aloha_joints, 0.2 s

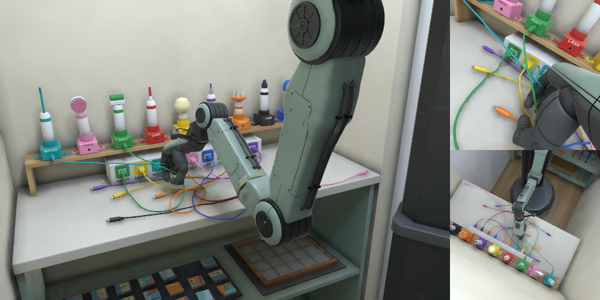R joints 27 9 114 13 -86 4, 588 -163 39, 9 22 -97, 92 -39 -1, 5, tips 23 39 128, 24 74 130, 8 52 89, -14 48 79. Torso joints 664. Base. Camera -130 632 533, 52 -78 -35, -84 -55 -2
[0.463, 0.164, 1.987, 0.230, -1.510, 0.078, 0.05, 0.023, 0.039, 0.128, 0.024, 0.074, 0.130, 0.008, 0.052, 0.089, -0.014, 0.048, 0.079, 0.664, 0.000, 0.000, 0.000]

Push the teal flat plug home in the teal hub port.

[0.464, 0.162, 1.988, 0.229, -1.507, 0.081, 0.06, 0.022, 0.038, 0.129, 0.023, 0.075, 0.131, 0.008, 0.052, 0.089, -0.014, 0.048, 0.080, 0.664, 0.000, 0.000, 0.000]
